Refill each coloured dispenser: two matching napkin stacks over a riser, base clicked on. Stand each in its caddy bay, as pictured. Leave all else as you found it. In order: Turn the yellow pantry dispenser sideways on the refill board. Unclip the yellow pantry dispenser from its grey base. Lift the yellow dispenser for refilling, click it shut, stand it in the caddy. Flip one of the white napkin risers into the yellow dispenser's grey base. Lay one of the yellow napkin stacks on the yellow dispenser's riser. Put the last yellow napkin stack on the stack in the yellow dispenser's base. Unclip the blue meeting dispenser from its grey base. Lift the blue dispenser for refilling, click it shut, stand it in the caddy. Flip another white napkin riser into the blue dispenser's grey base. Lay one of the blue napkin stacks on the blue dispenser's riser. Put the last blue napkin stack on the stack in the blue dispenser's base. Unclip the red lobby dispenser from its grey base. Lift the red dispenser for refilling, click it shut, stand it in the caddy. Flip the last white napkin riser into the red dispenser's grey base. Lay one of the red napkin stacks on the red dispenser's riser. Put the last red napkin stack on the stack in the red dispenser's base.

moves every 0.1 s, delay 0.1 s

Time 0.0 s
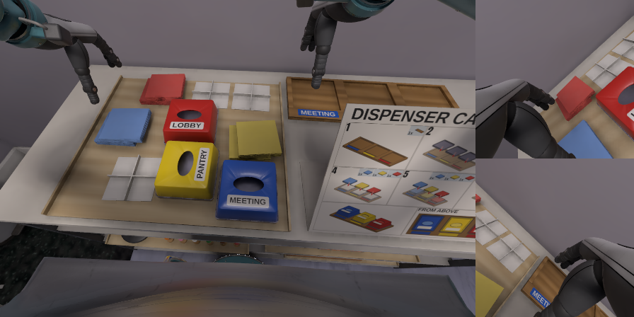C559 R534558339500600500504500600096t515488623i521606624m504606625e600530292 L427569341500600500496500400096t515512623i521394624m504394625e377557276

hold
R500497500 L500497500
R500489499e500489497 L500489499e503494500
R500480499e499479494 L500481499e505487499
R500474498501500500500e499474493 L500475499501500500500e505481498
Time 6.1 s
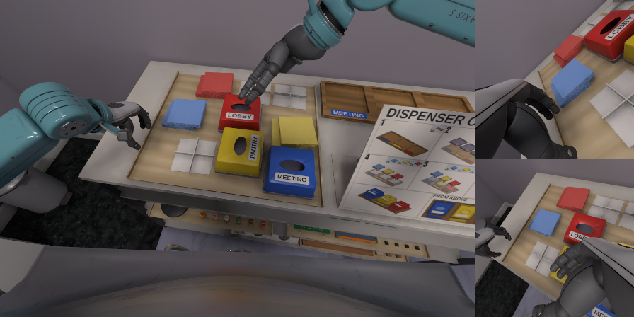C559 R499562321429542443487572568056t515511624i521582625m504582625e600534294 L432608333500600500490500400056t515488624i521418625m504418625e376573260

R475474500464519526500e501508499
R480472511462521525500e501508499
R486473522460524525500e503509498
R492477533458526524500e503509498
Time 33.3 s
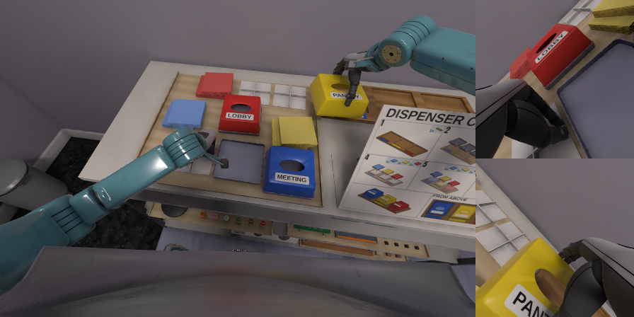C559 R579604375500600500505501600096t515475616i521613620m504614621e609545286 L476636334500600500488500401000t515461625i517446626m506457574e411598271

hold
Lt501492497m500500497
Lm500500497
Lm500500497
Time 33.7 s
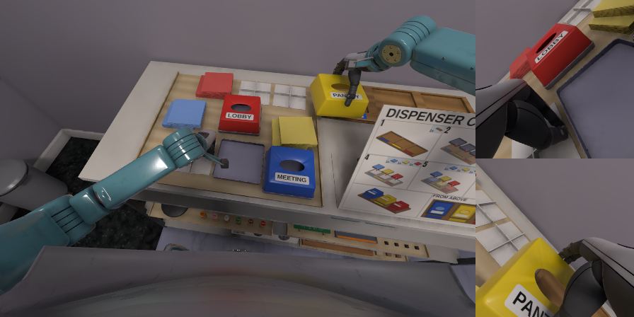C559 R579604375500600500505501600096t515475616i521613620m504614621e609544286 L476636334500600500488500401000t515461624i516448626m506456571e411598271

Lm500500497
hold
L498492500500500504500m500500497
L495477501501500510500
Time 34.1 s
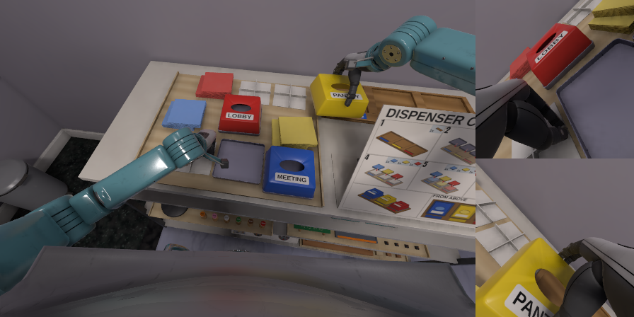C559 R579604375500600499505501600096t515475616i521613620m504614621e609544286 L476635334498600500488500401000t515461624i516448626m506456567e411598272

L492465502502500513500m500500497
R500500500 L489459501501500512500
L486455501500500508500m500499498e499485522
L485452501e493483519
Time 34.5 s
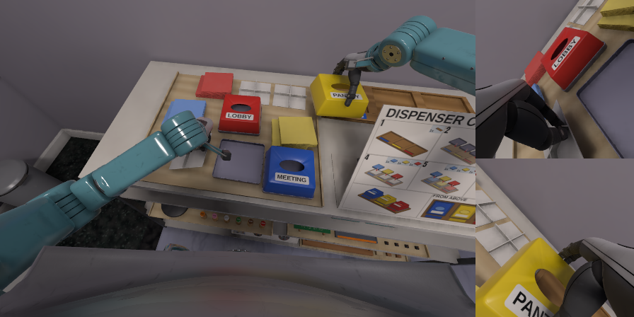C559 R579604375500600500505501600096t515475616i521613620m504614621e609544286 L471620334484599502488500401000t515461624i516448626m506456564e413595277

L485453501499501496500e489486512
L488457499498501488500e486490503
L490463497497501483500e485494497
L494468497497502481500e486497494
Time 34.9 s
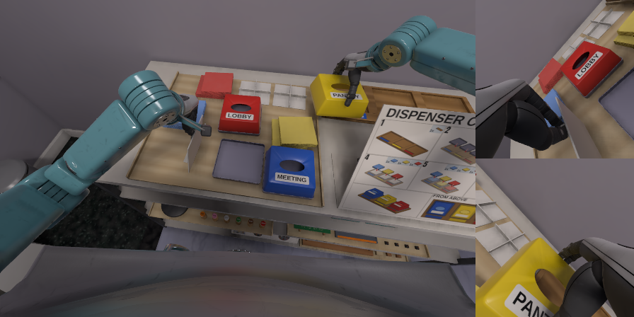C559 R579604375500600500505500600096t515475616i521613620m504614621e609545286 L466600334497600500487500401000t515460624i517449626m506455563e407589282

L500474497497502481500
L507479497497501481500
L516485497497501481500
L527492497497501481500
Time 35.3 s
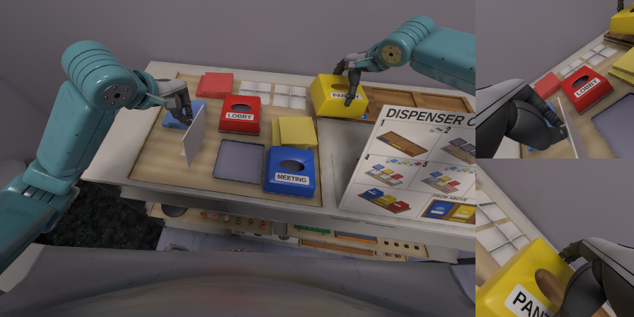C559 R579604375500600499504501600096t515475616i521613620m504614621e609545286 L470590332525597496484500401000t515460624i517448626m506455563e406590279

L536497497497501481500
L542500497497501481500
L544501497497500481500
L544502497497500481500
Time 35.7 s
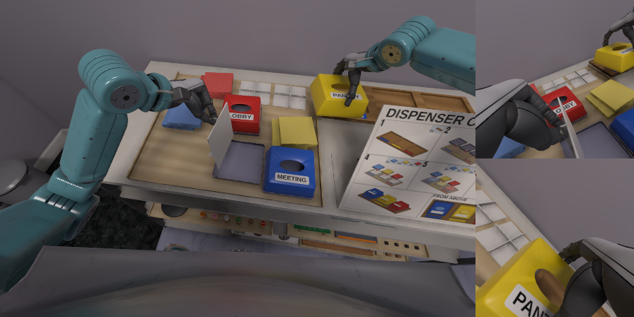C559 R579604375500600499505501600096t515475616i521613620m504614621e609545286 L488589331551586491483499401000t515461624i516448626m506455563e416596277

L541506497498501482500
L537514497498501484500
L526516498498500488500
Rt500502501i500492503m500499500 L512509499
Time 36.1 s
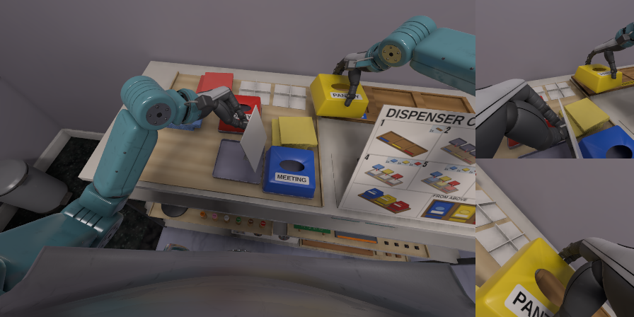C559 R579604375500600499505501600096t515475616i521613620m504614621e609544286 L504593330568572487482500402000t515461624i516448626m506455563e425603270

hold
hold
hold
L493512500499495494500
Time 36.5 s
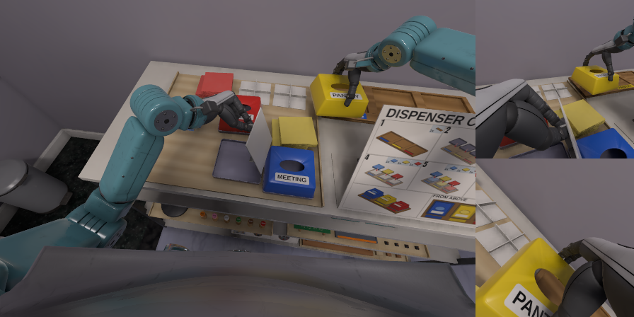C559 R579604375500600500504500600096t516476616i521613620m504614620e609545286 L504594330569571487482500402000t515461624i516448626m506455563e425603269

L488523499497490488500
L487527499497490487500t502492498
L490525500498493489500
L493522500499496493500
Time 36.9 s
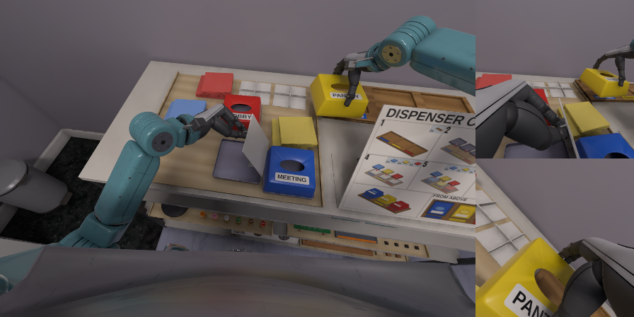C559 R579604375500600500504500600096t516476616i521613620m504614620e609545286 L500604330581558494494498400000t515461624i516448626m506455563e422608254

L494517501499498496500
L489510502499499497500
L483504503500500498500
L477502504500500498500
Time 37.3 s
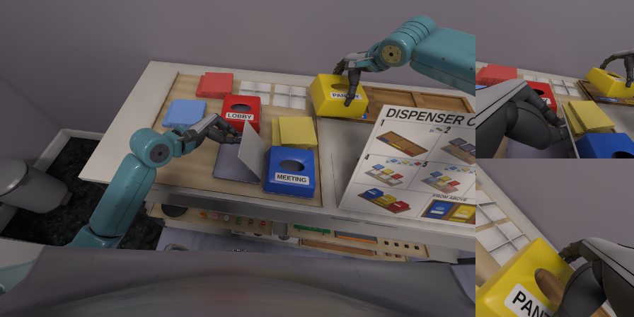C559 R579604375500600500505501600096t516476616i521613620m504614620e609545286 L495608331584554495496497400000t515461624i516448626m506455563e418608250

L474503504499500497500
L471505504499500496500
L471507504500500496500
L472510505500500496500
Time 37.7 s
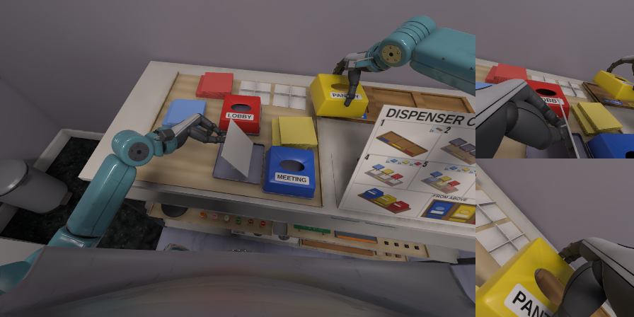C559 R579604375500600500504500600096t516476616i521613620m504614620e609545286 L484610332587550495496497400000t515461624i516448626m506455563e409605248

L473513505499500496500
L476518504499500496500
L480520503499500496500
L494516501499500497500
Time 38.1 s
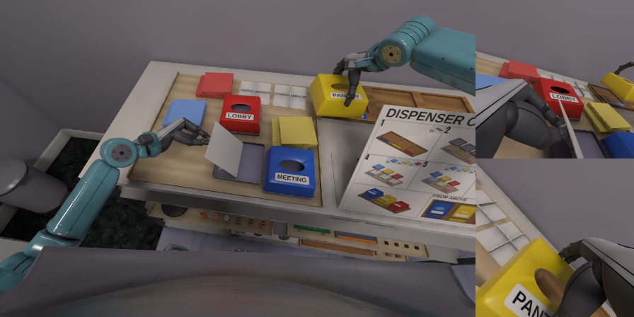C559 R579604375500600500505501600096t516476616i521613620m504614620e609545286 L474617334589544494495496400000t515461624i516448626m506455563e403603246

L510511499500500498500
L521506496
L524504496
L525502495
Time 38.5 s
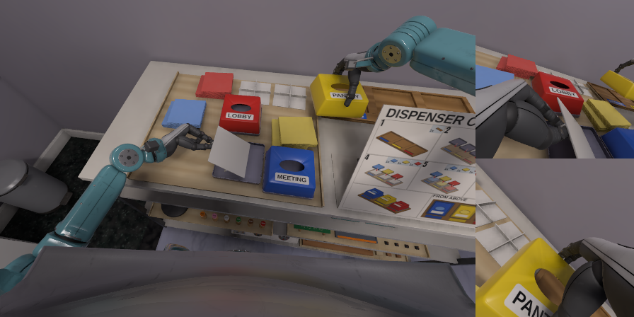C559 R579604375500600499505501600096t516476616i521613620m504614620e609545286 L480620333590543494495496400000t515461624i516448626m506455563e407605245

L524502496
L515501497t503492497i501508497
hold
hold
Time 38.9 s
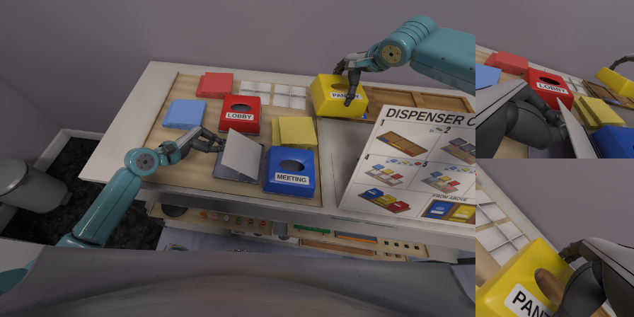C559 R579604375500600499505501600096t516476616i521613620m504614620e609545286 L487621332590543494495496400000t516461624i516448626m506455563e411606245

L500500500
hold
Lt501496499i501504499
Lt499500500i500501500
Rt498501500m501498500 Lt500501500i500499500
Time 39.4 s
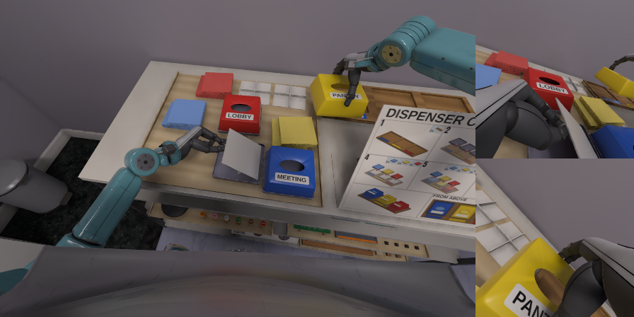C559 R579604375500600500504501600096t516476616i521613620m504614620e609545286 L487621332590543494495496400000t516461624i516447626m506455563e411606245

Lt500502500i500499500
Lt501502500i500498500
Lt501502499i499494500
Lt501506500i498485500m500501504
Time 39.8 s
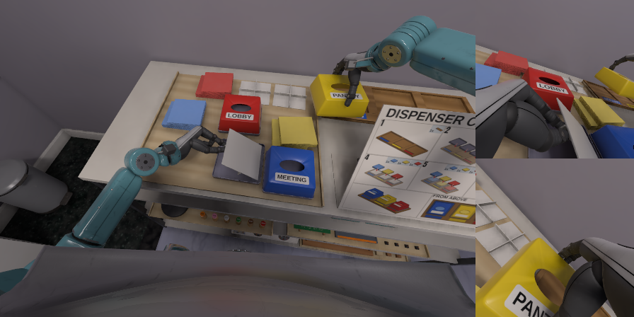C559 R579604375500600499505501600096t515476616i522613620m505614620e609545286 L487621332590543494495496400000t515464624i517448626m506455563e411606245

Lt500507500i498483499m500500506
Rt501501500 Lt499505500i499493498
Lt499501500i500500499m500500503
Lt500498500i500502500m500501506
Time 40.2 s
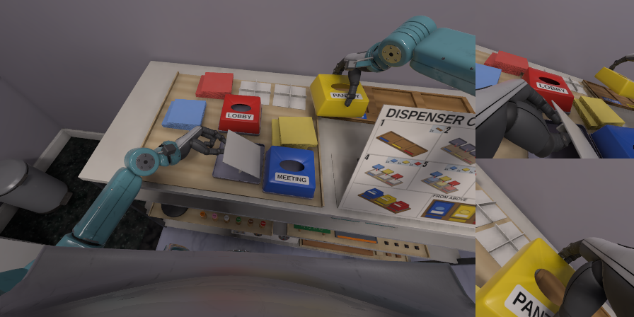C559 R579604375500600500505501600096t515476616i522613620m505614620e609545286 L487621332590543494495496400010t515471624i515435625m506456569e411606245

hold
Lt500495499i500503499m500500501
Lt500501500i500499500m500500501
Lt500497499i500503499m500500499
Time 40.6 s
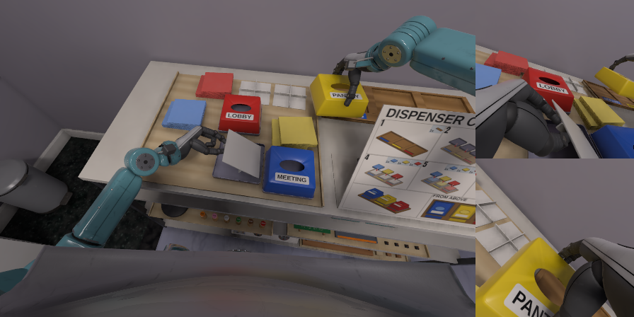C559 R579604375500600500505501600096t516475615i522613620m505614620e609545286 L487621332590543494495496400005t515467624i515437625m506457573e411606245

L500501500500501500500t500499500i500502500m500500498
L496508501501505501500m500500497
L492514503503509502500m500500497
L490517503504510503500t500502501i500499501m500500503
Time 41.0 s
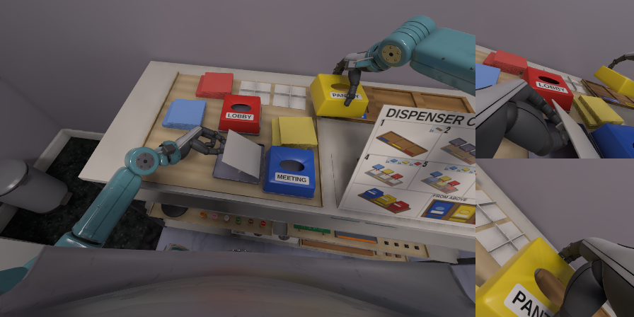C559 R579604375500600500505500600096t516475615i522613620m505614620e609545286 L486622332590543492492496400004t515466624i515439625m506457571e410606246

L490517503503507504500t500499500i500501500
L491517502502504506500t501494499i501505499m500500501
L491516501501501506500m500500497
L489512501501500505500t500498500i500502500
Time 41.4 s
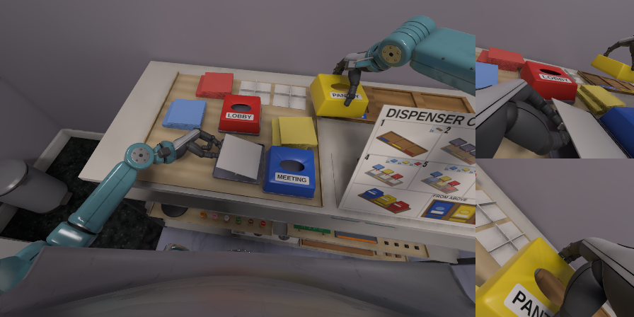C559 R579604375500600500505501600096t516475615i522613620m505614620e609545286 L482630333585550484482500402000t516464624i516441625m506457573e407604251

L488505502m500500497
L487498503500500502500t500502500
L487493502500500503500t499505501i499496501m500501503
L490485501501500508500
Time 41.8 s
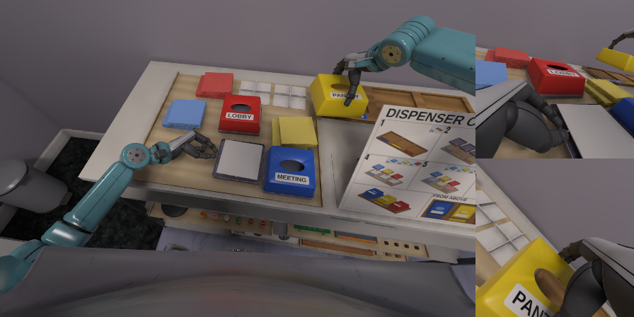C559 R579604375500600500505501600096t516475615i522613620m505614620e609545286 L476632334583554485482500402000t516464624i516442625m507457569e404602251

L495479500503500515500
L501478500504501519500i500499500m500499502
L505481499504501519500
Rt498501501m500498501 L509484498504501519500
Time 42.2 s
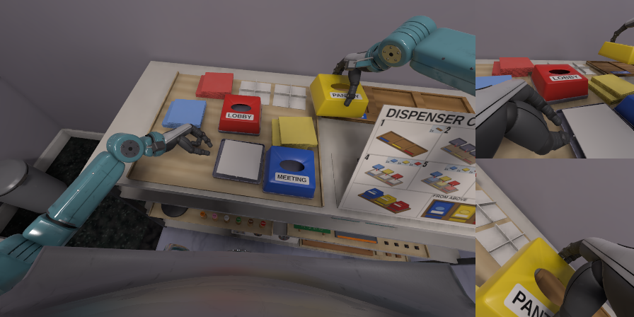C559 R579604375500600500505500600096t516475615i522613620m505614620e609545286 L475624334569571487481500402005t515468625i515439626m507457573e400599255

L512486497504502519500
L515488497504503519500
L516490496504503519500
L517491496504503519500
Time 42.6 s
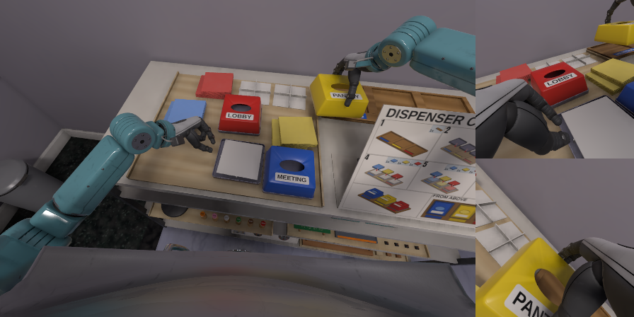C559 R579604375500600499505501600096t515475616i522613620m505614620e609545286 L479620333546588490478501402005t515468625i516439626m507457574e405599263

L516491496504503519500
L516491496504503519500
L516492496504503518500
L510495497503502511500
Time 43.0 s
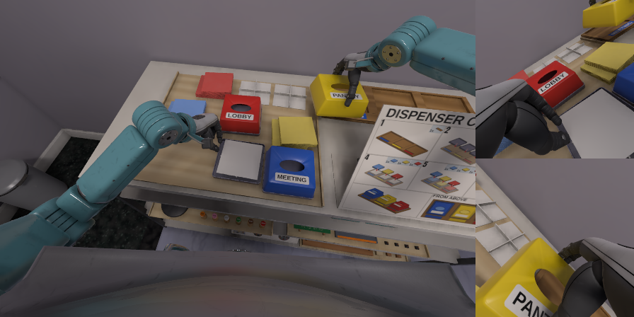C559 R579604375500600499505501600096t515475616i522613620m505614620e609545286 L485616331520598495474500403005t515468625i516439626m507457574e414598273

L503498499501501504500
L500500500
hold
hold
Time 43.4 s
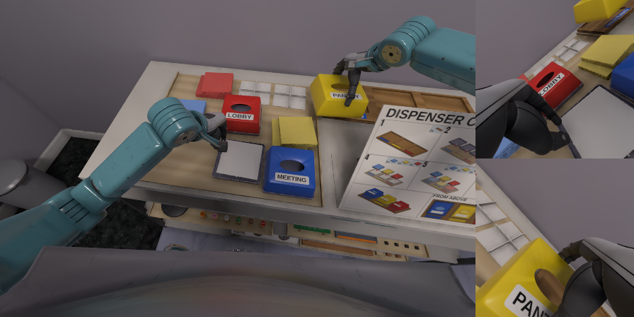C559 R579604375500600500504501600096t515475616i522613620m505614620e609545286 L486615331513599496473500404005t515468625i516439626m507457574e416597275

Rt501501500
L501500500500501500500t500502500i499498500
L506500504501507501500t500508500i499492500
L512499508501514501500t501513500i500487500
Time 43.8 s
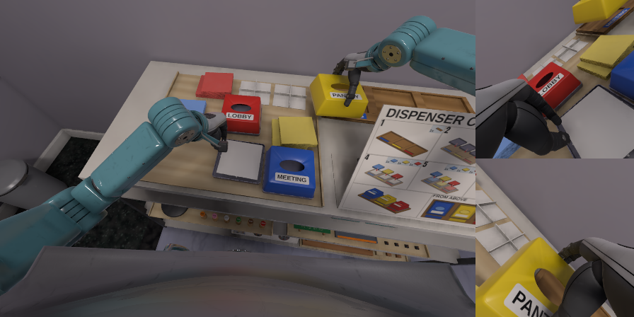C559 R579604375500600500505500600096t516475616i522613620m505614621e609545286 L487616332512599496469500405009t515470625i515436625m507457574e416597276

L515498510501518502500t500516500i500484500
L515498510501519502500t500518500i500483500
L514499510501518501500t500518500i500483500
L514499510501518501500t500518500i500483500
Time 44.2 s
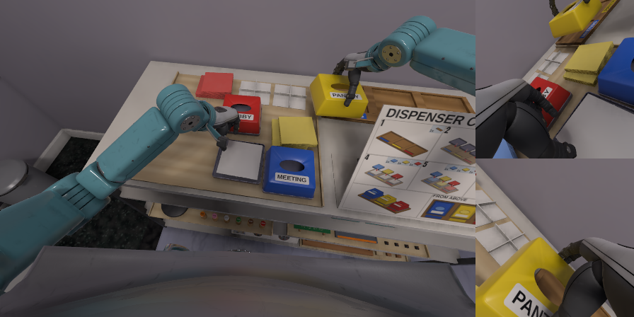C559 R579604375500600500505501600096t517475616i522613620m505614621e609545286 L493615336508599495445500417041t515491625i515414626m507457574e418593282

L515498511502518502500t500518499i500483499
Rt498501500 L515498511502518502500t500515498i500486498
L514499510501518501500
L514499510501518501500
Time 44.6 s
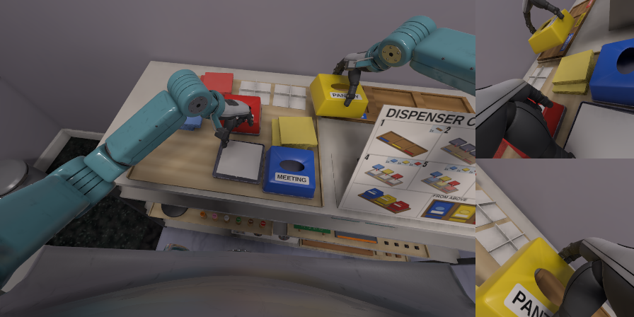C559 R579604375500600500505501600096t516475616i522613620m505614621e609545286 L499615340504600495425500434070t515511623i515395624m507457574e422588289

L515498510502518501500
L515498510502518502500
L515499510501518502500
L514499510501518502500
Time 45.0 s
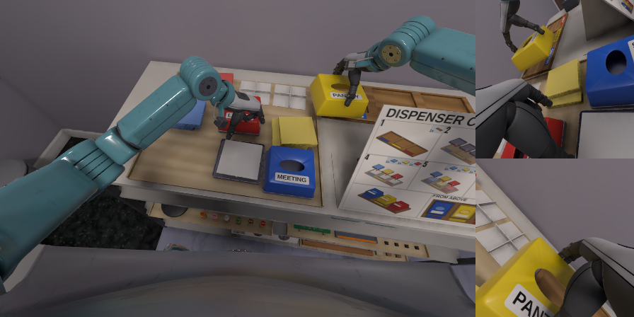C559 R579604375500600500505500600096t515475615i522613620m505614621e609545286 L506614345500600496410499457071t515512623i515395624m507457574e428583295

L514499509501518501500
L514498509502518501500
L515499510502518502500
L514499510502517502500
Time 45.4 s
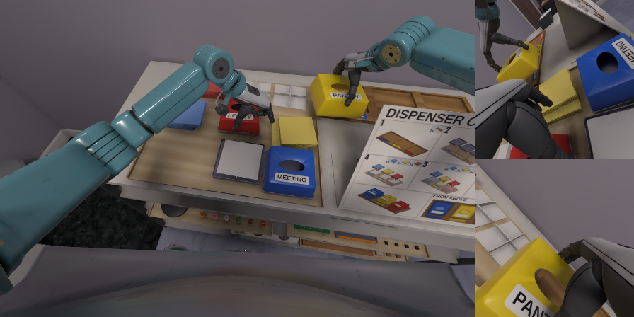C559 R579604375500600500505500600096t515475615i522613620m505614621e609545286 L512614349497600499402497482071t515512623i515395624m507457574e437576301

L509499506501510501500
hold
hold
L499500500500500500500
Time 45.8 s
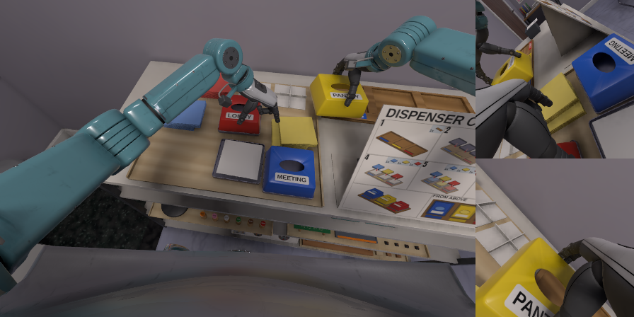C559 R579604375500600500505500600096t515475615i522613620m505614621e609545286 L514613350496600500400496491071t515512623i515395624m507457574e442573302

hold
hold
B502496497
B508485487
B516472475
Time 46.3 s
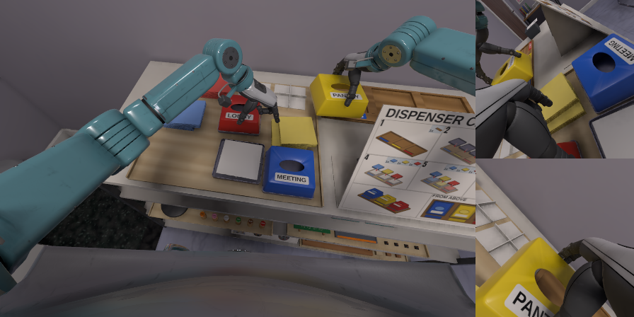C559 R579603375500600500504500600096t515475615i522613620m505614621e612545286 L514613351497600500400497491071t515512623i515395624m507457574e444573304

B520463468
B520463468
B516471475
B508485487
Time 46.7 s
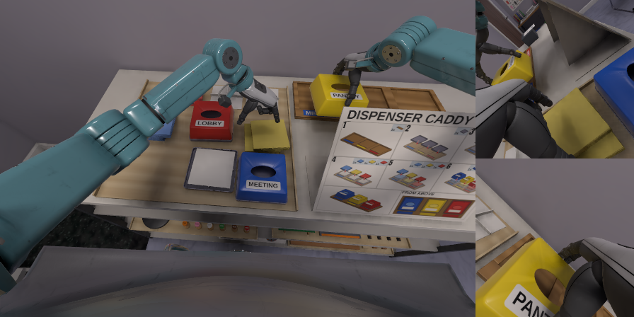C559 R578604375499600499505501600096t515475615i522613620m505614621e610544285 L514613350496600499400496491071t515512623i515395624m507457574e442573303

hold
hold
hold
hold
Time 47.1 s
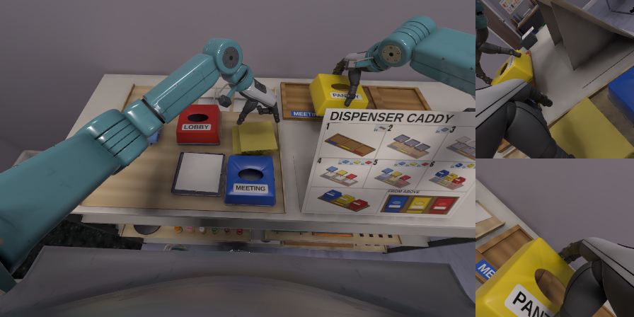C559 R579604375500600500504500600096t515475615i522613620m505614621e610545286 L514613350496600500400496491071t515512623i515395624m507457574e442573302

hold
hold
hold
hold
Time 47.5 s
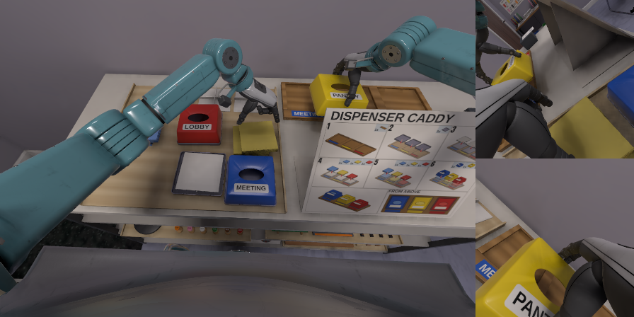C559 R579604375500600500504501600096t515475615i522613620m505614621e609545286 L514613350496600499400496491071t515512623i515395624m507457574e442573302

hold
Lt500502499i501497499m499499502
Lt500509496i502490495m499496514
Lt499516492i504483490m498468537
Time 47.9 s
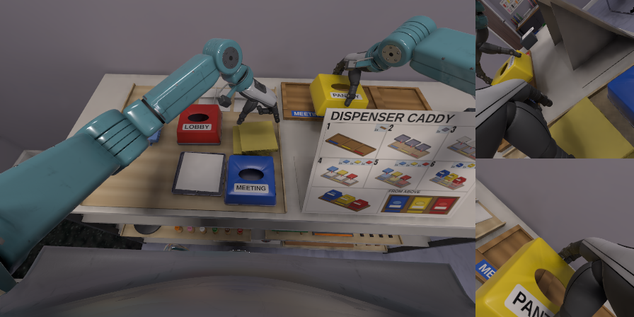C559 R579604375500600500505501600096t515475615i522613620m505614621e609545286 L514613350496600499400496491073t515513623i515393623m506456576e441573302

Lt500520487i505480485m498436536
Rt500501501m499499500 Lt500515487i504485488m499424516
Li502491491m500448498
Lt500503496i501496497m500475494
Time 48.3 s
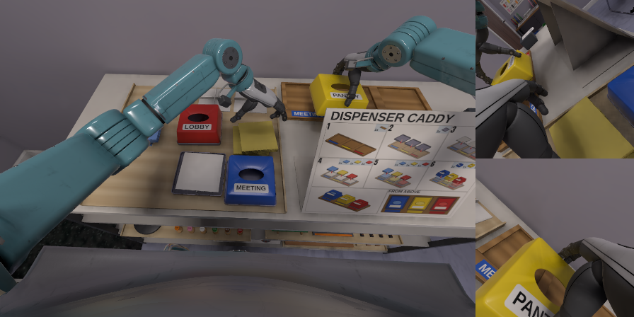C559 R579604375500600500505501600096t515475616i522613620m505614620e609545286 L514613350496600499400496491096t515533610i520374610m504397616e441573302

Lm500490496
Lt500500501i500501501m500498500
L500511499t500496504i500507505m500504504
L499525499t500495505
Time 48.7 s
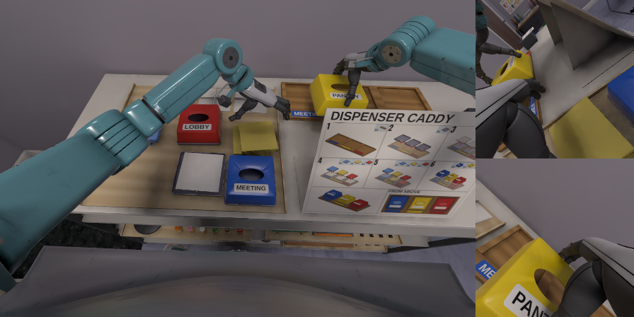C559 R579604375500600500505501600096t516475616i521613620m504614620e609545286 L514613350496600499400496491096t515536607i521370607m504371610e441573302

L499533499t500495504i500505504m500505504
L499532499t500496503i500503503
L499528499
L500523499t500501499i500501500
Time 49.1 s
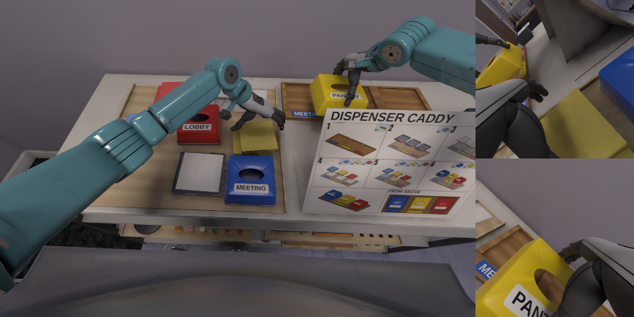C559 R579604375500600499505501600096t516475616i521613620m504614620e609545286 L513627350496600499400496491096t515530613i521377613m504378615e443578299

L500515499i500501500
Lt501500500
Lt500498502i500503502m500501501
L500500501t500496503i500504503m500502501
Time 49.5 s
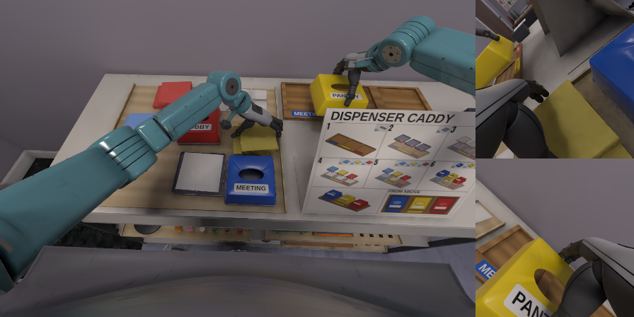C559 R579604375500600500505501600096t516475616i521613620m504614620e609545286 L513632350496600499400496491096t515530612i521379614m504378615e444579298

Lt500496502m500502501
Lt500500499i500497499m500499500
Lt500499501i500501502m500503503
Lt500496503i500504503m500505504
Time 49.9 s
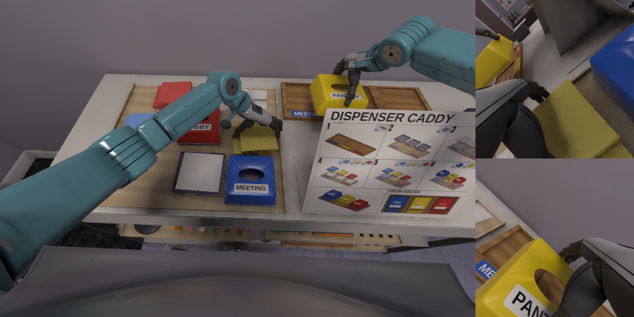C559 R579604375500600500505501600096t516475616i521613620m504614620e609545286 L514632350496600499400496491096t515526615i521380616m504379617e444579298

Li500507504m500506504
Lt500496502i500507504m500506503
Li500505503m500506503
Lt500498501i500505503m500505503
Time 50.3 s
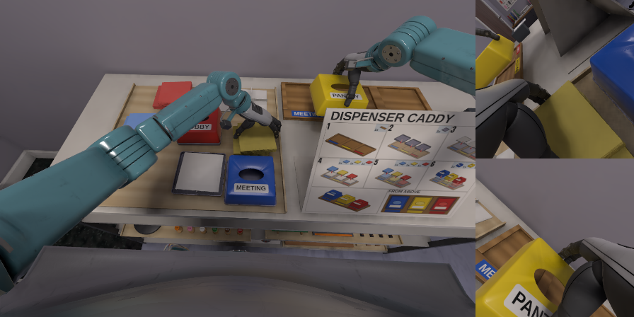C559 R579604375500600500505501600096t516475616i521613620m504614620e609545286 L514632350496600499400496491096t515521618i521388621m504387622e444579298

Lt500498501i501500500m500504503
Lt500502499m500505503
Li500502501m500501500
Rt499502500m501498501 Lt500496501i500505502
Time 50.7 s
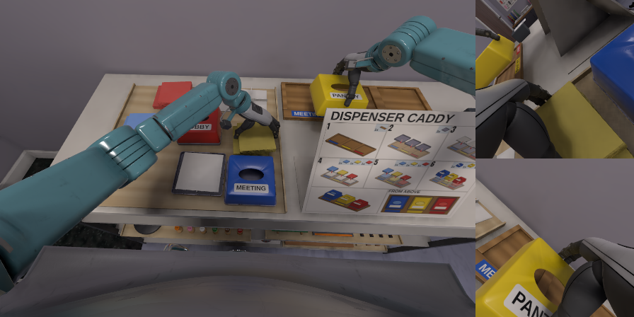C559 R579604375500600500505501600096t516475616i521613620m504614620e609545286 L514632350496600500400496491096t515523617i521388621m504391624e444579298

Lt500491504i499507503m500501500
Lt500492503m500502500
Lt500495502i500506502m500503501
hold
